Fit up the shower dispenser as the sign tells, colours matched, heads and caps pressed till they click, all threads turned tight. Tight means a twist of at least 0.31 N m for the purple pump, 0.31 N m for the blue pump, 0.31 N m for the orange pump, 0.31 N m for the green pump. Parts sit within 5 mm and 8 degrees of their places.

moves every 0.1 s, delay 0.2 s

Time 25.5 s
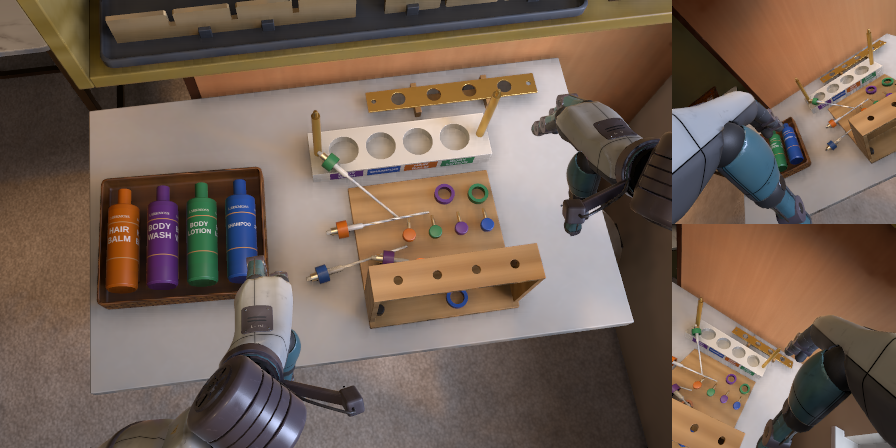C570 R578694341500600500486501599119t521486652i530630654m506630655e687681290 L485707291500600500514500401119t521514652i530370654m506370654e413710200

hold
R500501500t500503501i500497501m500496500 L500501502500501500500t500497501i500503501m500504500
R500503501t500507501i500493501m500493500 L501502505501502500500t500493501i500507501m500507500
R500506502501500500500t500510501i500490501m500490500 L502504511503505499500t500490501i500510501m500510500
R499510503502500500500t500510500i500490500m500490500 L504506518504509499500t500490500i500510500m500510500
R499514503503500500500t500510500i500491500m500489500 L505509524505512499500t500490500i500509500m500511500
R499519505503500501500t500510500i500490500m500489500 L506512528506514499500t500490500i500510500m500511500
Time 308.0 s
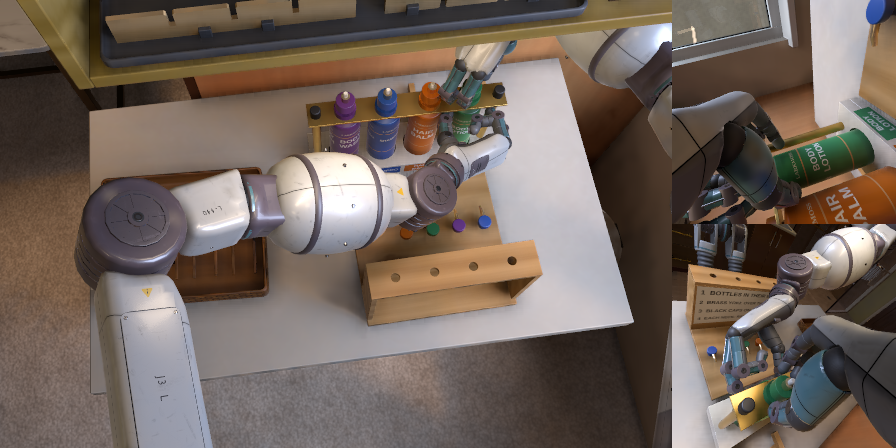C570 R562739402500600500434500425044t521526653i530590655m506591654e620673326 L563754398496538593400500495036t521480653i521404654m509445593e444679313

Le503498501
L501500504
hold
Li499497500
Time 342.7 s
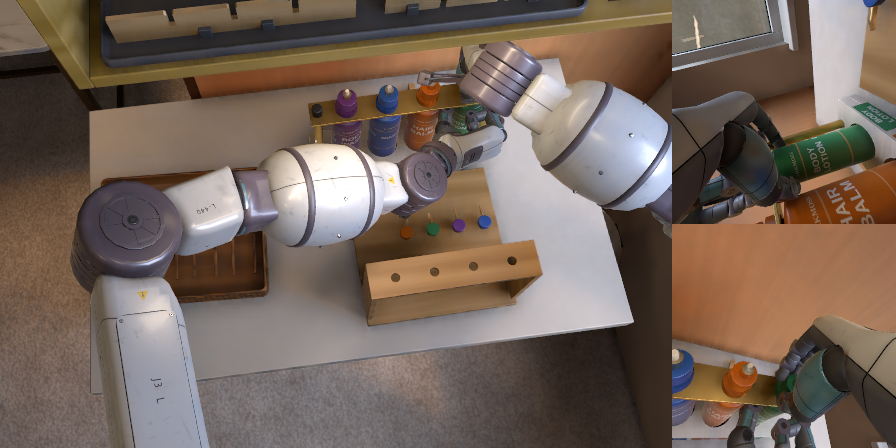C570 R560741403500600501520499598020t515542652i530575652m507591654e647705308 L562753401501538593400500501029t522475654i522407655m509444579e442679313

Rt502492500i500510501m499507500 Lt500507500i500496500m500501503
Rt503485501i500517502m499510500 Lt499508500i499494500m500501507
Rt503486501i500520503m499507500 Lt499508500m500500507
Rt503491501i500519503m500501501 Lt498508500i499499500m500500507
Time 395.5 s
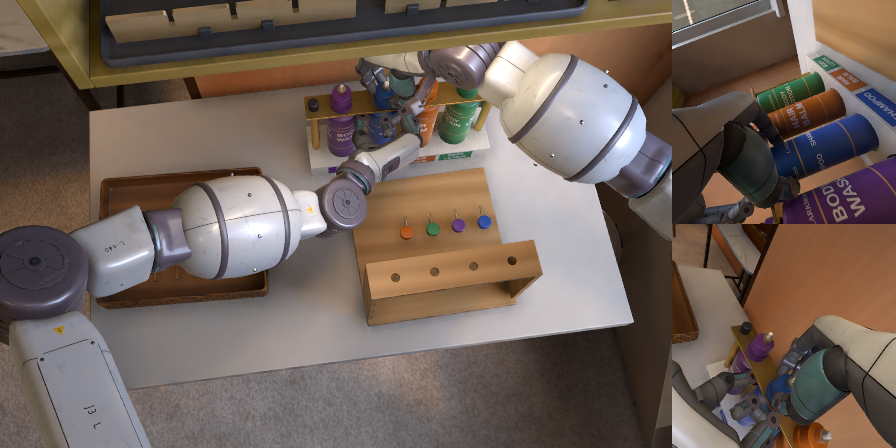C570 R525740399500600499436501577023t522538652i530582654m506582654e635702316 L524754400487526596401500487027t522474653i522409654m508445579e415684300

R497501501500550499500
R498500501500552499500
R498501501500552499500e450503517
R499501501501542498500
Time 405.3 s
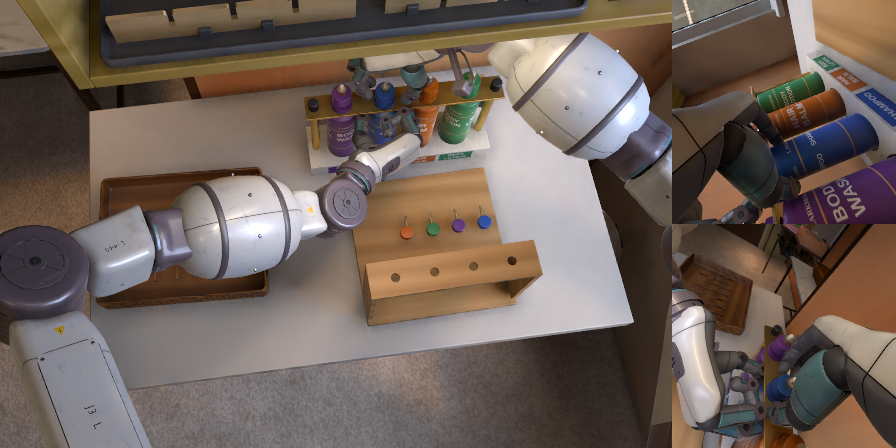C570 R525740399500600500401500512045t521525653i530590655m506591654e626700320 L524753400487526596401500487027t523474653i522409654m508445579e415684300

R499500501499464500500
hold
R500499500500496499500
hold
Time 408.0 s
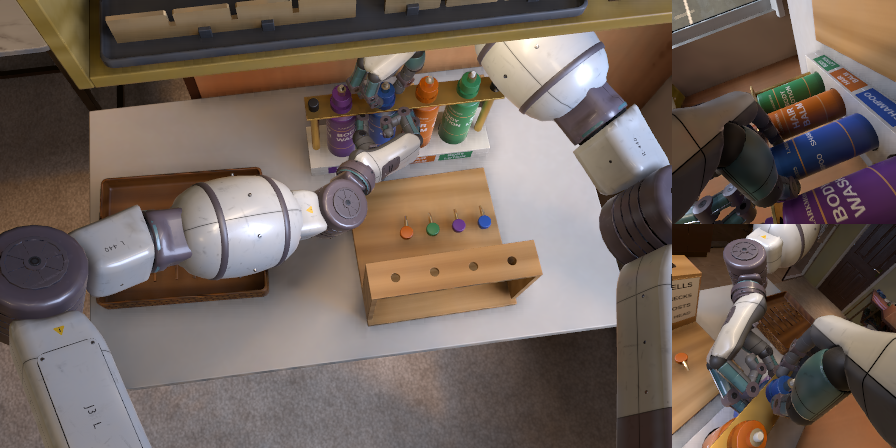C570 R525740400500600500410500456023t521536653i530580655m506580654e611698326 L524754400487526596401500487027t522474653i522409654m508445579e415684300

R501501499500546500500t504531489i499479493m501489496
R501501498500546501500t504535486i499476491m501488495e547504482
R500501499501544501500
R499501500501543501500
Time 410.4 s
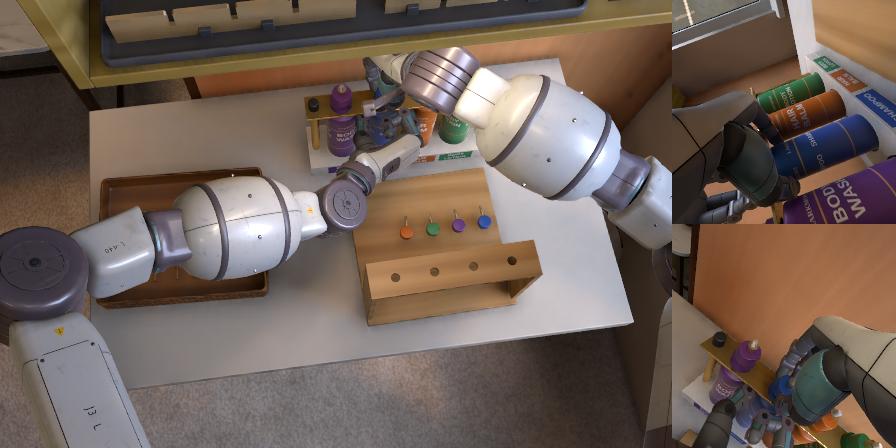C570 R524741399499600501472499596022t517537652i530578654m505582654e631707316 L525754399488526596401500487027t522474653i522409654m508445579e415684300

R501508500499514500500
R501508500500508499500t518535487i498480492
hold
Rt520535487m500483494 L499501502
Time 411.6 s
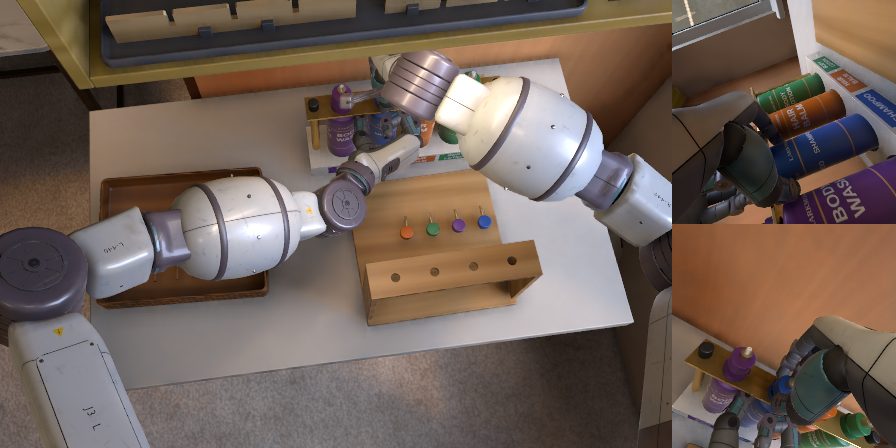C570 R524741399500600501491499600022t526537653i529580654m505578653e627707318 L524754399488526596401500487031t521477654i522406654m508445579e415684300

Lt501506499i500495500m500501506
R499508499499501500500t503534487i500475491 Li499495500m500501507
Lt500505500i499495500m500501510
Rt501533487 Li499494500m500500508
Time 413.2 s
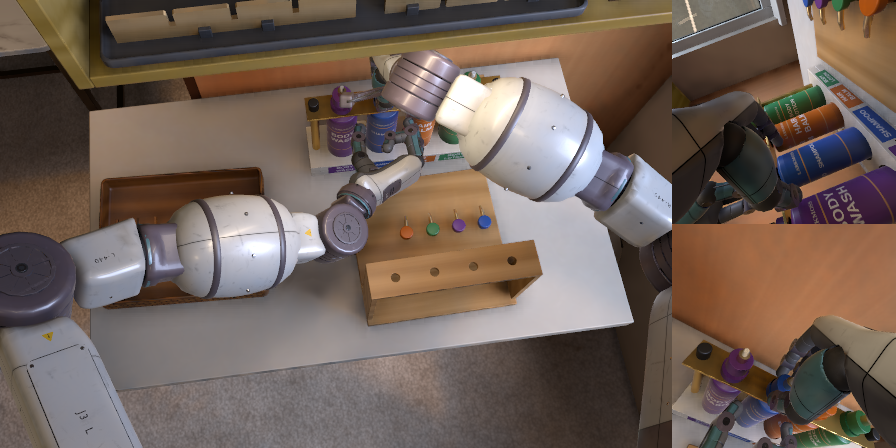C570 R524741399499600501493499600021t528538653i530580655m505578653e627707318 L523753387487526596401500486040t521483653i521400655m508446593e409683296

L494500494
L498500499
Li500501500
Rt498532488m502489496
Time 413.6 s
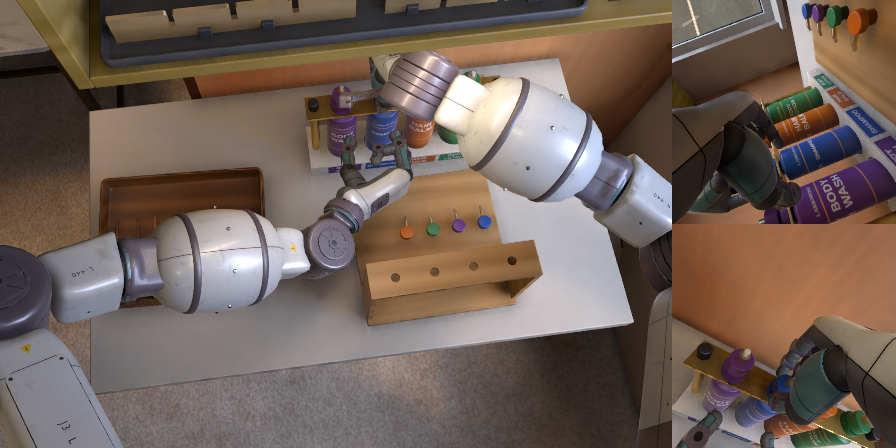C570 R524741399500600501493499600022t526537652i530580654m505579653e627707318 L519752383487526596401500486036t521481653i521403655m508446593e406683294

hold
hold
L500501501
hold
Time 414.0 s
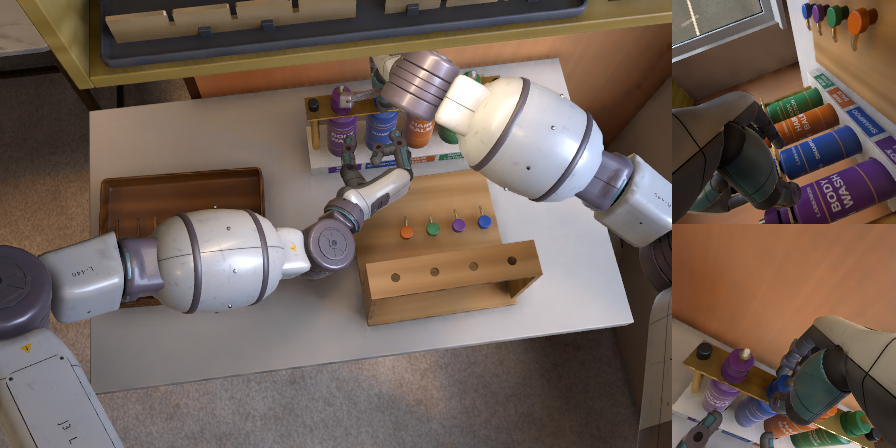C570 R524741399500600501493499600022t525537653i530580654m506579654e627707318 L519752383487526596401500486036t521481653i521404655m508446593e406682293

hold
L501502502
hold
Rt499533488
hold
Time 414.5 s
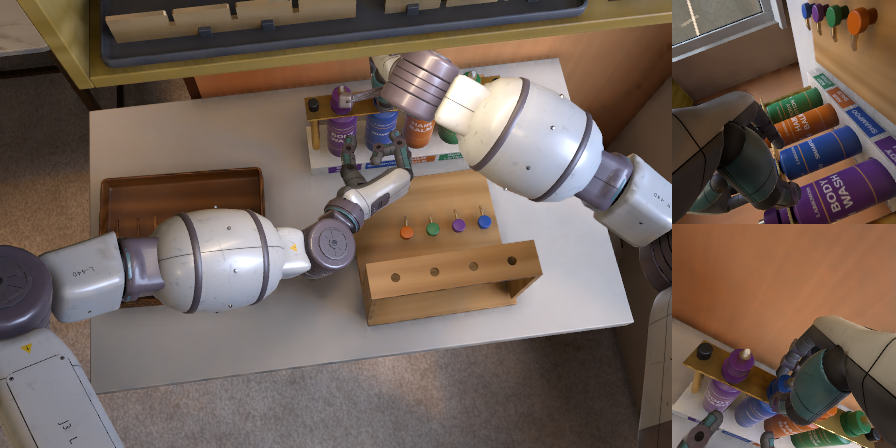C570 R524741399500600501493499600022t524537653i530580654m506580654e627707318 L520752383487526596401500486036t521481653i521404655m508446593e406683294

hold
Li500499500
Lt500505501i501493501m500500508
Lt500516502i503482502m499492531
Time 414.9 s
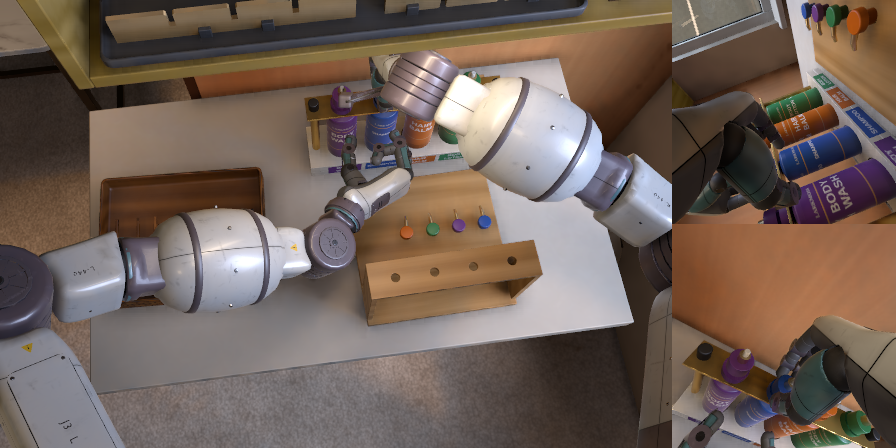C570 R524741399500600501493499600022t523537653i530580654m506580654e627707318 L520752383487526596401500486036t521481653i521403655m508446593e406683294

Lt501525500i505475500m497462554
Lt501526497i505481498m499433549
Li503487497m500442527
Rt499533487 Lt500509498i504492498m499465506
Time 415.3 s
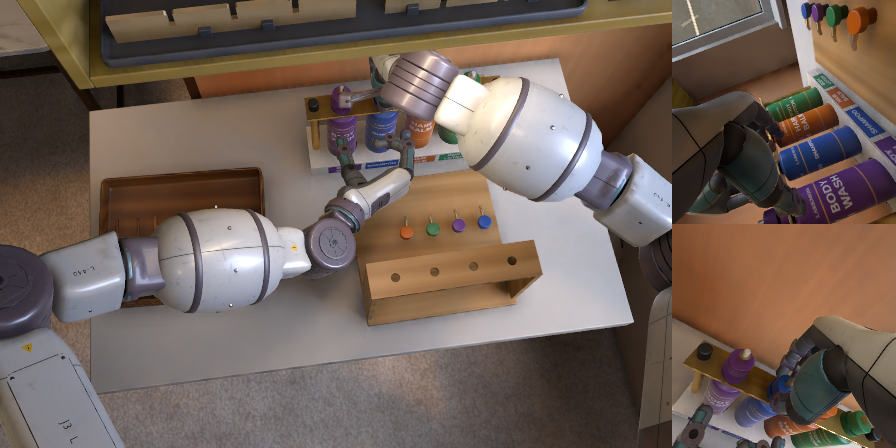C570 R524741399500600501493499600022t523537653i530580654m506580654e627707318 L520752383487526596401500486091t522505654i526378655m507410649e406683294

Lm499483500
Li501499500
hold
R501506500t499522493i499484495m500492497 L500500500t500498501i500502501m500503500
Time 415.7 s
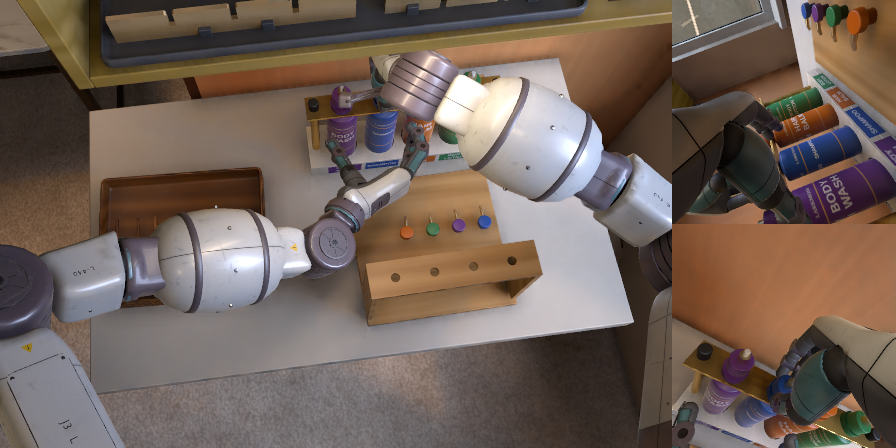C570 R524741399500600501493499600022t523537653i530580654m506580654e627707318 L520752383487526596401500486119t521514652i530370653m506372655e406683294

R503503499t500505499i500496499m500498499 L500499498498499497500t500494502i500505501m500507500
R504501499t500499500i500501500m501500500 L499497495496498494500t500491502i500508501m500510500
R503501499m501501500 L499495491494496489500t500490501i500509500m500510500
L498492488493495486500t500490500i500510500m500510500e489507491
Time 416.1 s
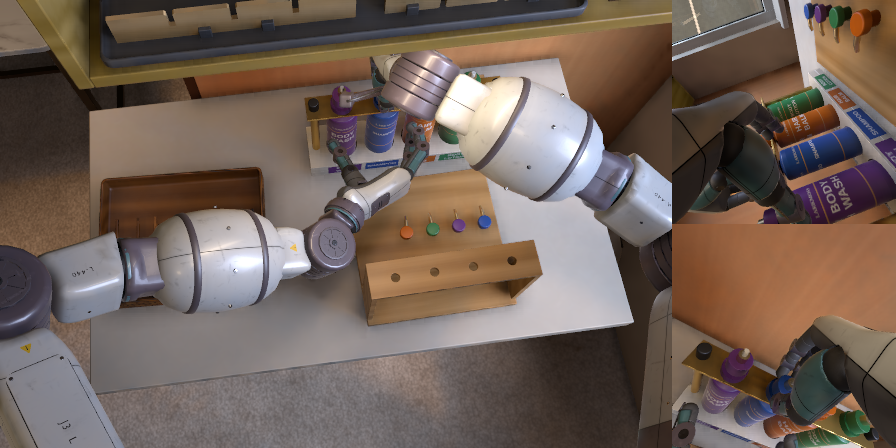C570 R525740399500600501493499600025t523535653i531581654m506581654e627707318 L520752382487529595401504485111t522508653i530377655m506377655e405683293

Rt499500500i500501500m500501500 L498491486492494484500t500491500i500510500m500511500e488508490
R500499500t499497500i500503500m500503500 L498492485491494483500t500491500i500510500m500511500e488508489
R500492500t499491500i499508500m500508500 L498492486491494483500t500490500i500510500m500511500
R500484500500499500500t499491500i499510500m499510500 L497493487491494483500t500491500i500504500m500505500
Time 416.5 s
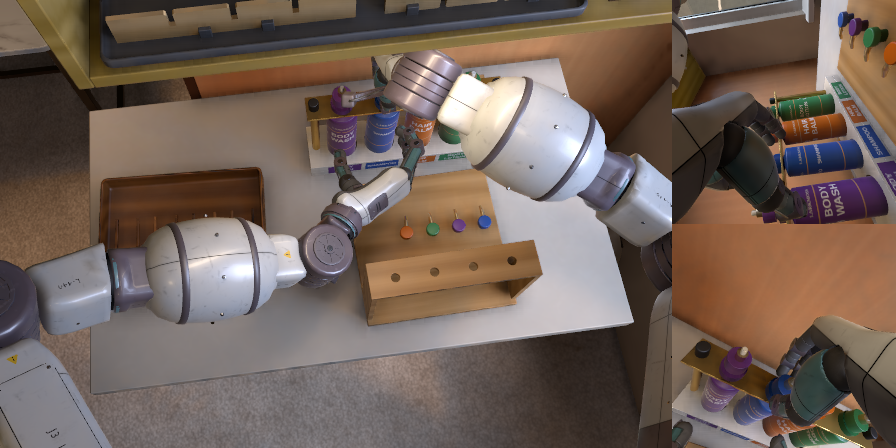C570 R525740399500600500492500600028t523534653i531583655m506582654e628707318 L519749377487540591405520477088t522497654i530388655m506389655e401685290

R499475500500497500500t499494500 L496494488491494483500t500493500i500504500m500504500
R498471500500493500500i500501500m500502500 L495495488491494483500t500499500i500503500
R496474500500487500500m500499500e504485502 L494495490492494483500t500499500i500503500e489511487
R496481500500483500500i500498500e507487500 L494497491492494483500t500497500i500503500m500502500
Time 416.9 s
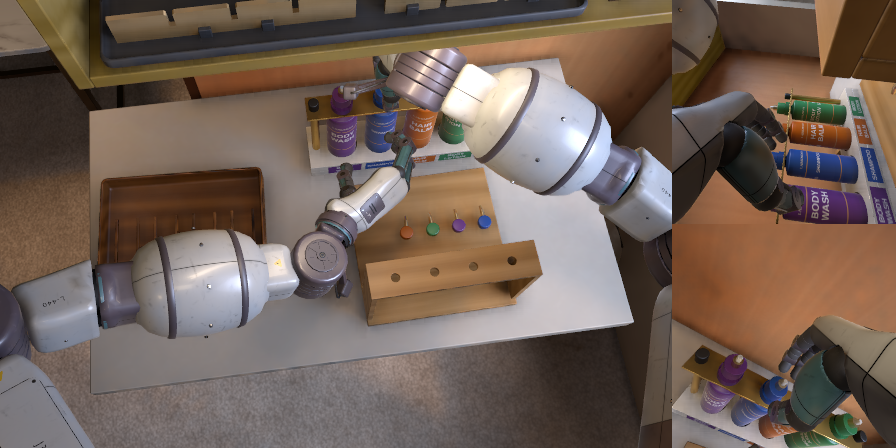C570 R525731399500600500488500599046t522525653i530592655m506592654e628704319 L517747371491556582416540464069t522487654i530397655m506398655e395691283

R496487501500480500500m500499500 L493498492491493483500t500502500i500500499m500500499
R496491500500480500500 L493499493491493483500t500499500i501500500
R495492500500480500500 L491500495492493483500m500499500
R495491500500480500500 L490500496492494483500t500499499
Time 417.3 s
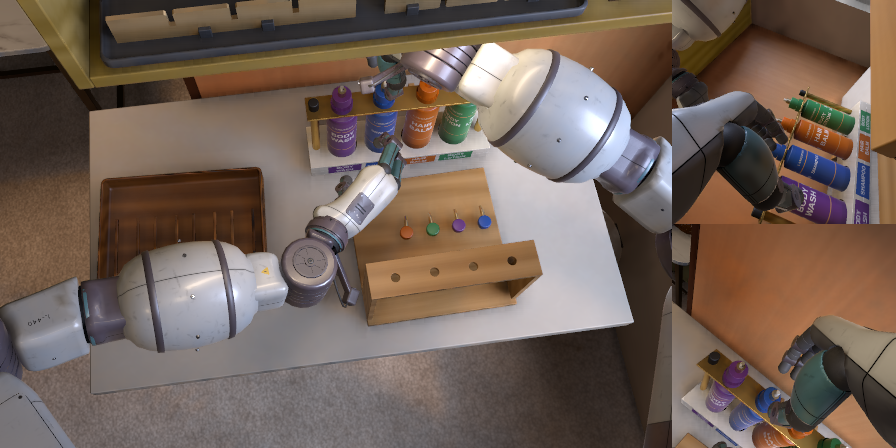C570 R523726399500600501466500594045t522525653i530591655m506591654e629700319 L515746368498566575429552453068t522487654i530398654m506399654e392694279

R495492501500480500500 L489501496492494483500e490512484
R495494500500480501500 L489502498492493483500i499500500e491512485
R495495500500480501500 L488504499492493483500e492513485
R496496501499480500500 L487506500492493483500e491514484
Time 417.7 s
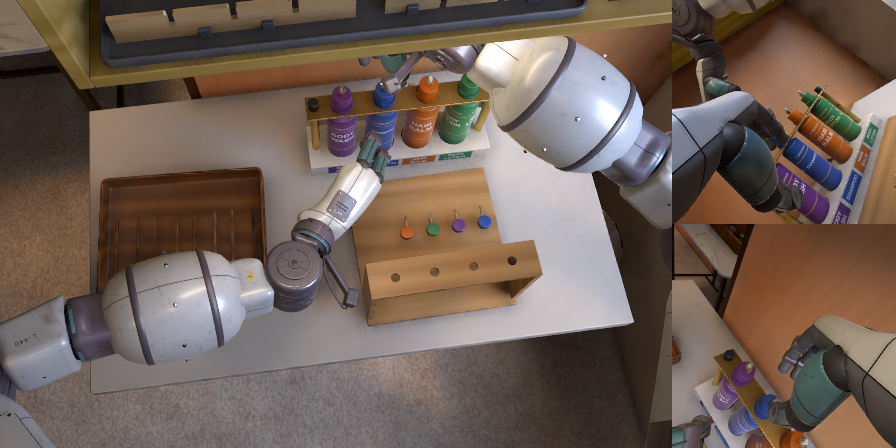C570 R521722399500600501438499579045t522525653i530591655m506591654e630698319 L511747366510574567450561439067t522486653i530398655m506398655e387701272

R495496501499480500500 L486506502492493483500e492513484
R494497501500480500500 L485507502492493483500e493513484
R495499501500480500500 L485507503492493483500e493513484
R495501501500480500500 L485508503492493483500e494514484
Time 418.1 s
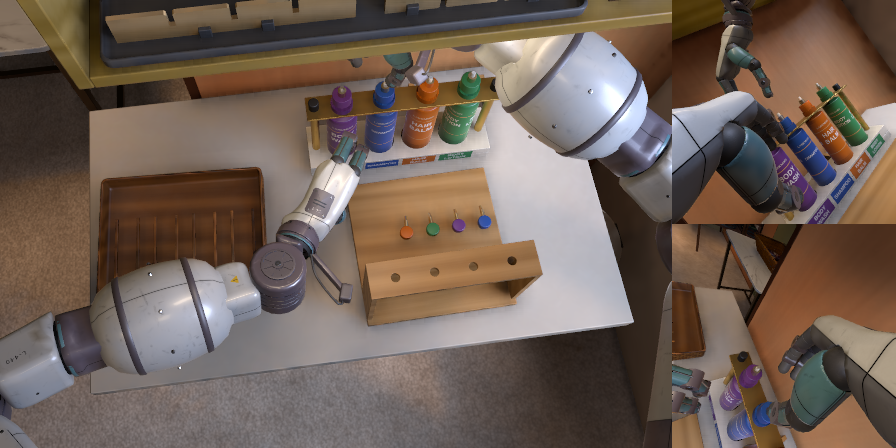C570 R519720399500600501421500561045t522525653i530591655m506591654e629698320 L507749366520577560469563429068t522486653i530398655m506398655e384705267

R495501501500480500500 L485508505493493483500e495513485
R495501501500480500500 L485509506493493483500
R495503501499480500500 L485510506492492483500
R495503502499480499500 L484509506492492483500
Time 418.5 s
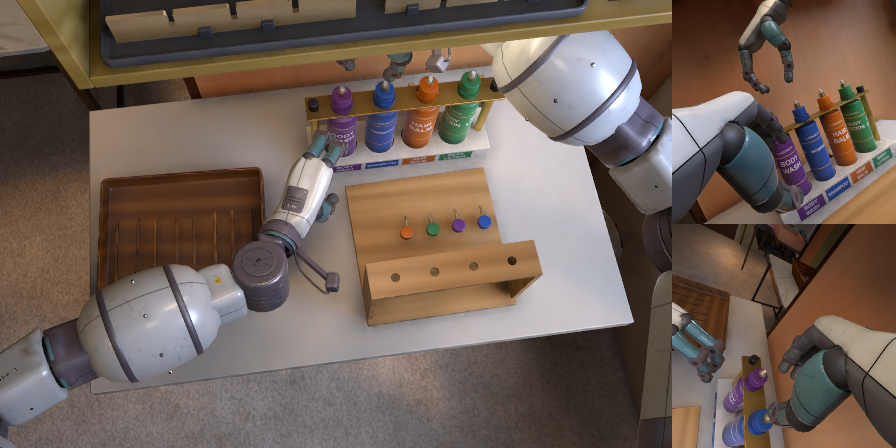C570 R517720400500600501407499536045t522525653i530591655m506591654e624698322 L502752367534577554492560420068t522486653i530398655m506398655e382710260

R495503502500480499500 L485509507493493483500
R495502501500480500500 L486509508493493483500e499511490
R495503500500480500500 L488508510493493482500e500511492
R495502500500480499500 L489507511493492482500e502512493
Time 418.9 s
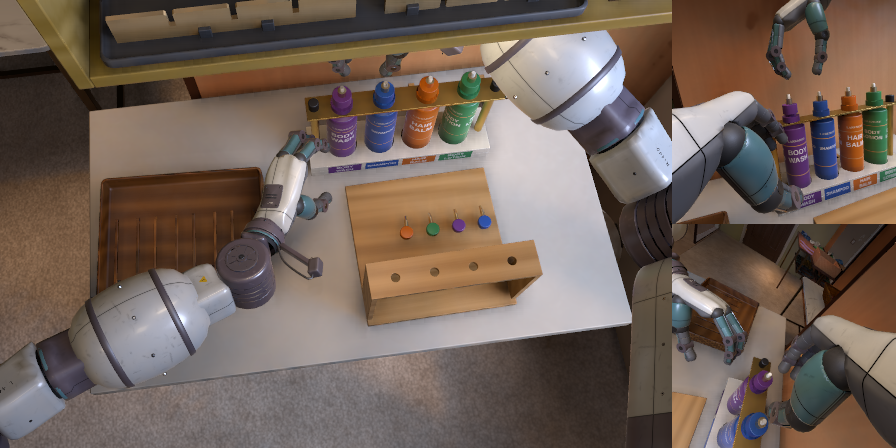C570 R515721400500600501400500509045t522525653i530591655m506591654e617698324 L496755369547573550513550414068t522486653i530398655m506398655e380715255

R495503501500480499500 L489509512493492483500e503514494
R494503501499480499500 L490507513494493483500e504514495
R494505500499480499500 L491508515494493482500e505515497
R495504500500480499500 L492507516494493482500
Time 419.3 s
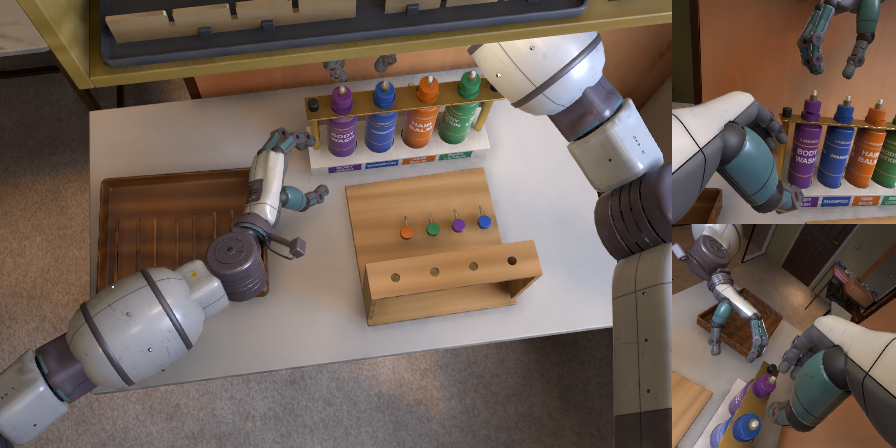C570 R513722400499600501402500480045t522525653i530591655m506591654e608696327 L492758374559565548533535412068t522486653i530398655m506398655e381719252

R495504499500480500500 L494506517494492482500
R495503499500480500500 L495506518494492483500
R495504499500480499500 L496506518495493483500
R495505499500480499500 L496505517495493484500
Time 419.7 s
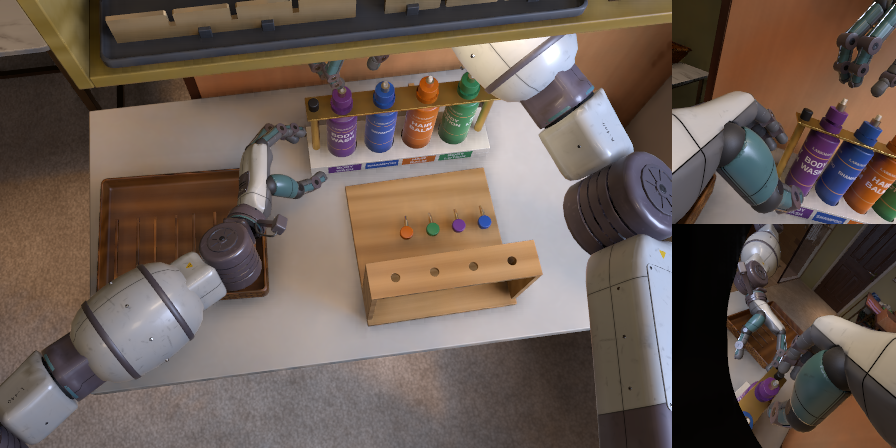C570 R511724400499600501412499453045t522525653i530591655m506591654e597694329 L489760380569553550549517414068t522486653i530398655m506398655e383725251

R495505498499480499500 L496505513496495488500e508510502
R495505498499480499500e468483502 L499501509498497493500e505505503
R495504498500480499500e470480502 L499501504499498497500e503502501
R496505498500482499500e473482501 Le502502500
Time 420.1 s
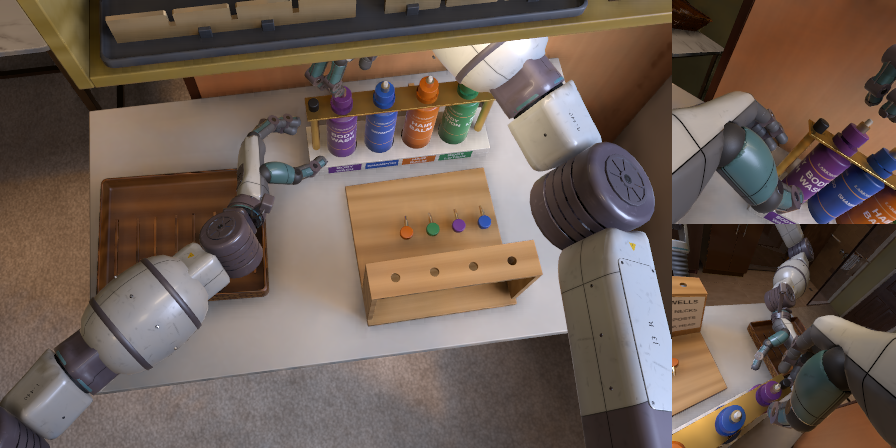C570 R509725400499600500428499430045t522525653i530591655m506591654e586690331 L488762387574542552557501418068t522486653i530398655m506398655e387732252

R497502499500487499500e479487500
R498502499500492499500
hold
L501499500
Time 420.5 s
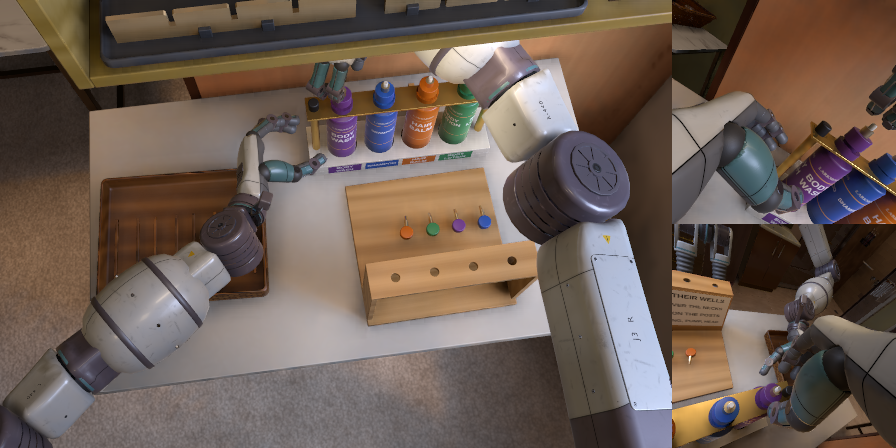C570 R507727399499600500446499416045t522525653i530591655m506591654e574683331 L488762387574541553558500419068t522486653i530398655m506398655e388732252

R500500501
hold
R499500500
hold
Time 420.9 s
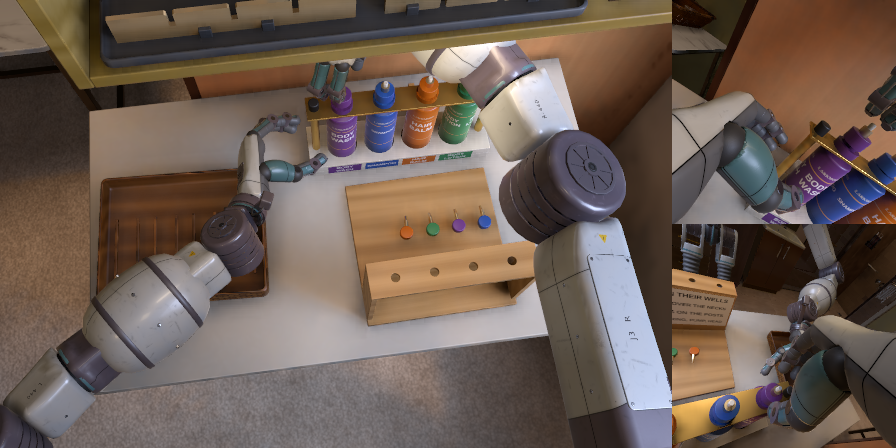C570 R508727399500600500447500415045t522525653i530591655m506591654e573683331 L488762387574541553558500419068t522486653i530398655m506398655e388732252

hold
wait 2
R501500500 L500499499
hold
hold
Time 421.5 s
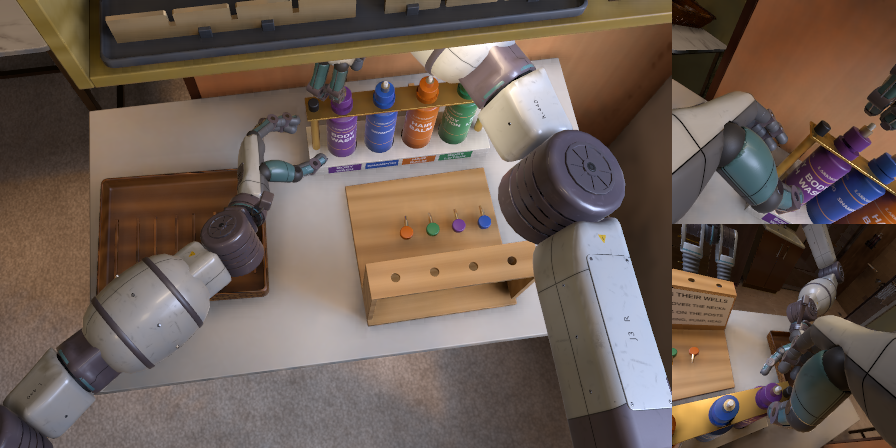C570 R507727399500600500447500415045t522525653i530591655m506591654e573683331 L488762387574541553558500419068t522486653i530398655m506398655e388732252

R500500499500499500500
hold
hold
R500504500 L502500502
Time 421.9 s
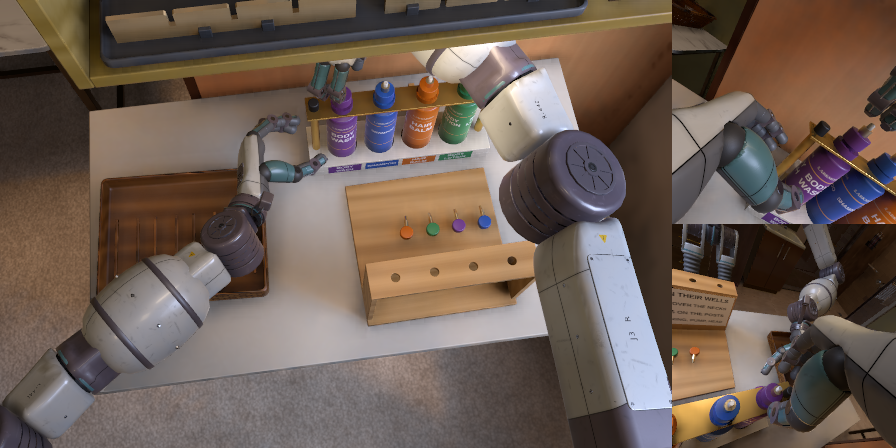C570 R508727399500600500447500415045t522525653i530591655m506591654e573683331 L488761387574541553558500419068t522486653i530398655m506398655e388732252

R500511500500499500500 L506500505
R499519500500497500500 L510501507
R499524500500495500500 L512501508
R499523500500495500500 L512501509
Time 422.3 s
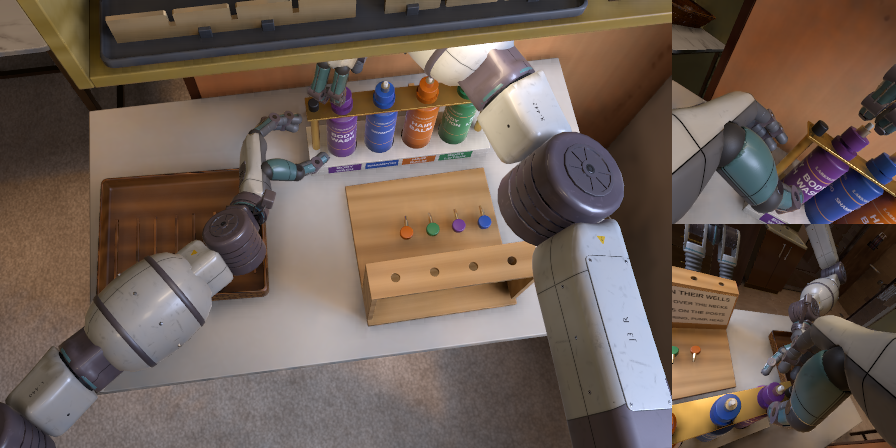C570 R508731399500600500449500414045t522525653i530591655m506591654e573685331 L490761389574541553558500419068t522486653i530398655m506398655e389733254

R500517500500495500500 L512500509e509502511
R500509499 L512499509e509501511
R500504499 L511499509e509502511
L512501508e510503510
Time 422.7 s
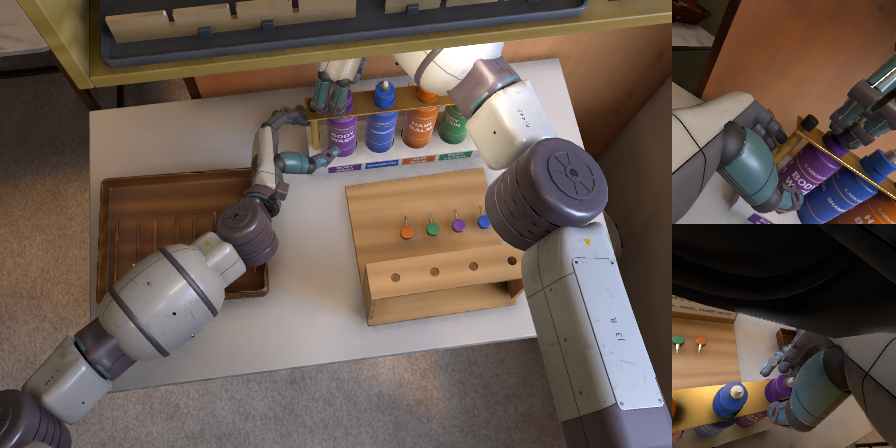C570 R507738399500600500455500411045t522525653i530591655m506591654e569687330 L495762392574541553558500419068t522486653i530398655m506398655e393734258

L513501508e510504510
L512500509e510503510
L512501509e511503510
L511500508e510502509
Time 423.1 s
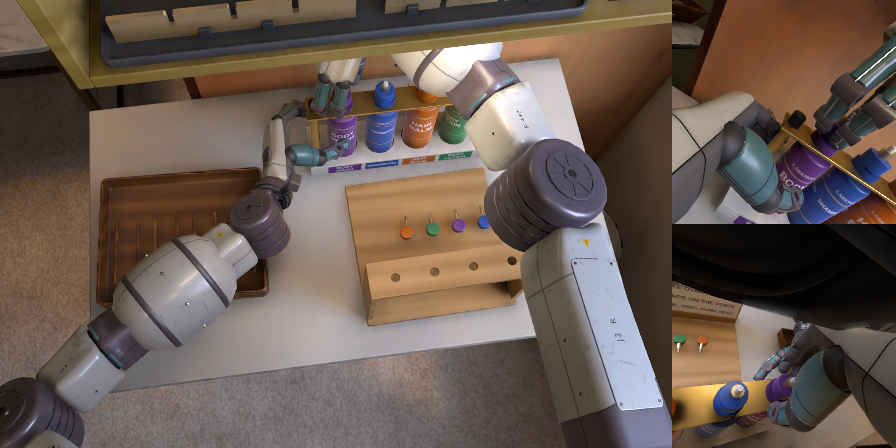C570 R507738399500600500455500411045t522525653i530591655m506591654e569688330 L500761395574541553558500419068t522486653i530398655m506398655e396735261

L510499507e509502509
L507501505e506502506
Le503501503
hold
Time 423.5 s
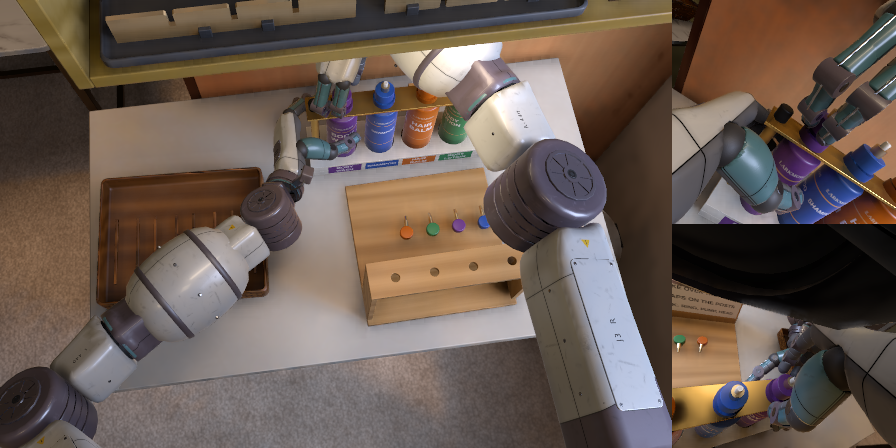C570 R507739398500600500455500411045t522525653i530591655m506591654e569688330 L504762398574541553558500419068t522486653i530398655m506398655e400736265

R500500500 L500500499
hold
Rt500502500i500498500m500498500 Lt500497500i500502500m500503500
R499500499t500504500i500495500m500495500 Lt500495500i500505500m500505500
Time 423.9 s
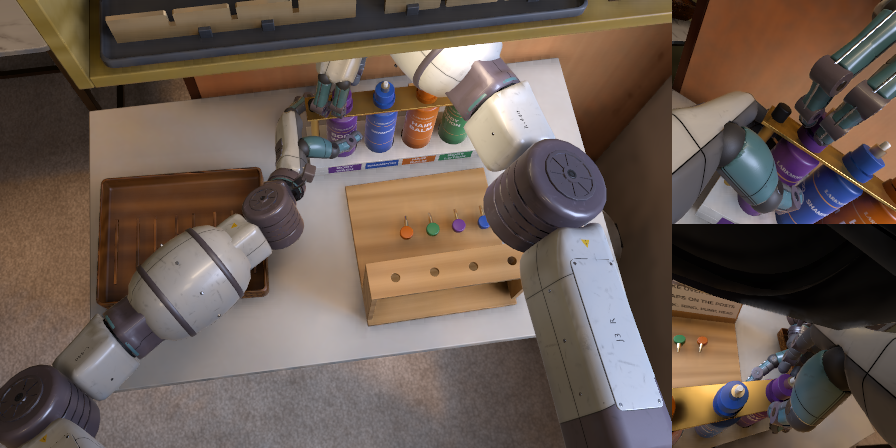C570 R507739399500600500455500411045t522525653i530591655m506591654e569688330 L504762399574541553558500419068t522486653i530398655m506398655e401736266

R499500498i500495500 Lt500495500m500505500
Rt499504500i500495500m500495500 Lt500496500i500505500m500505500
Rt499503500i500495500m500495500 Lt499496500i500505500m500505500
Rt500503500i500495500m500495500 Lt499496500i500505500m500505500
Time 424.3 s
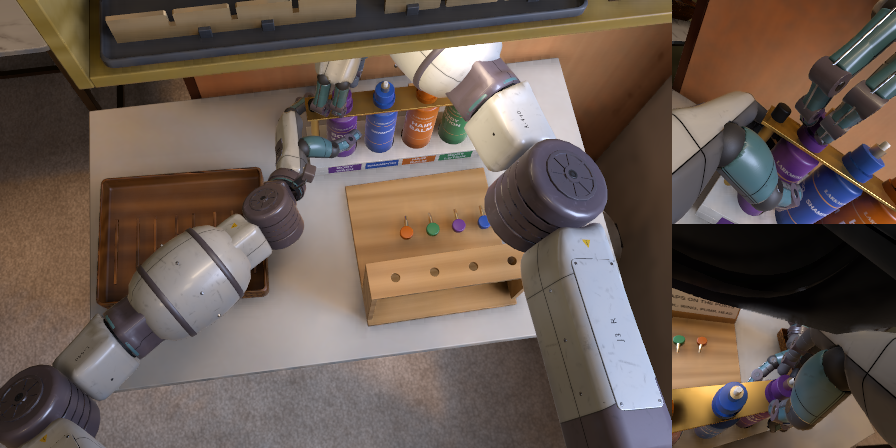C570 R507739398500600500455500411036t522529653i530585655m506585654e570688330 L504762399574541553558500419057t522481653i529403655m506404655e401736266

Rt500504500i500495500m500495500 Lt500501500i500506500m500505500
Rt500504500i500495500m500500501 Lt500502500i500506500m500505500
R500500500500506500500t500504500i500495500m500501500e512499501 Li500506500m499500500
R500501500501524500500t500507498i500495498m500496498e543506502 Lt500490499i500506499m500503499
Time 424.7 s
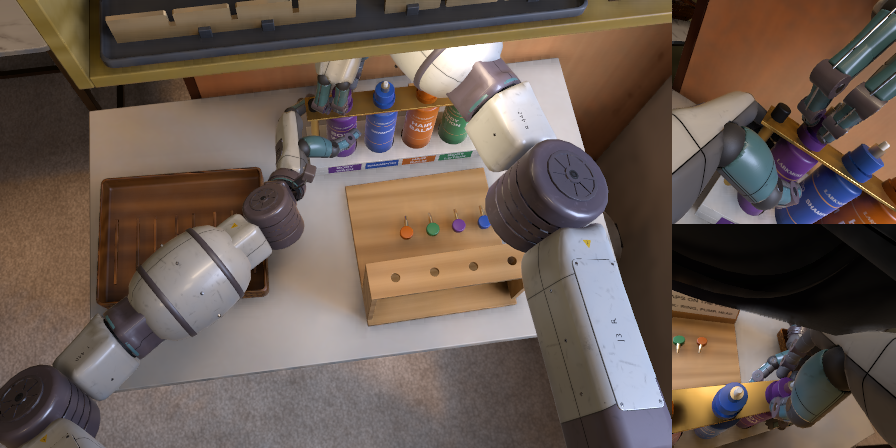C570 R507738398500600500455500411028t521532653i530580655m506581655e570688330 L504762399574541553558500419051t522480653i529409655m506409655e401736266

R501501500501542500500t502521494i500486495m500491497 Lt501475496i500514496m500507497
R503501499500552501500t504533488i499478491m501487495 Lt502464491i500522493m501512496
R503500499500554502500t505534487i499477491 Lt503464491i500524493m500512496
R501500498500552502500t504534487m501487495 Lt503463490i500525492m500514496
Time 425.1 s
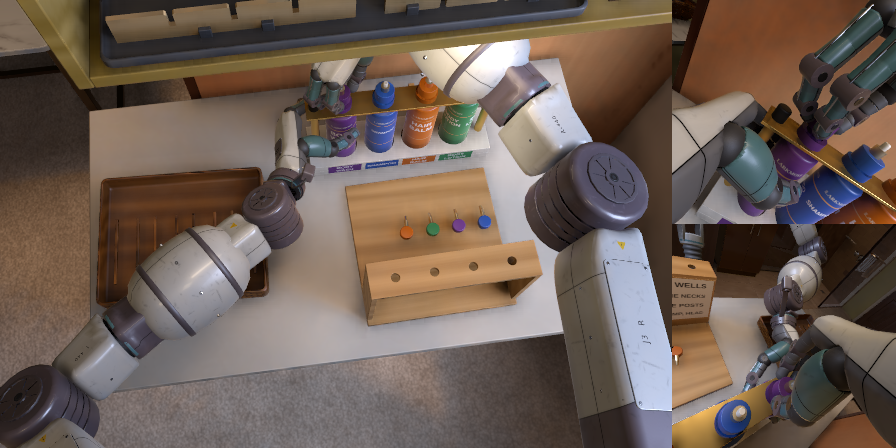C570 R507739398502600501425502434024t521535653i530578654m505580654e584690330 L504762399574541553558500419047t522478653i530411655m506410654e401736266

R500500498500549502500t504534488
R499500499501545502500e550505487 Li499525493
R500500499501542502500 Li499524493
R500500499501540502500e533491492
